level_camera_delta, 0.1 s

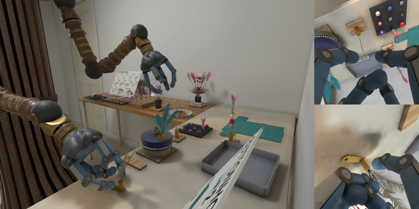R -130 318 415, 74 62 -26, 58 -79 -20, 0, tips 0 17 153, 27 0 179, 0 -25 111, -23 -1 177. L 35 116 781, 41 88 -25, 29 13 95, 0, tips 0 35 179, 32 0 178, 0 24 133, -33 0 179. Base. Camera 356, -1 25 97, 100 3 0

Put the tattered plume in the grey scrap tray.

R506507498500500500500t500502500i500500500m500499502r500500500 L500500500t500500500i500500500m500500500r500500500 B500500500
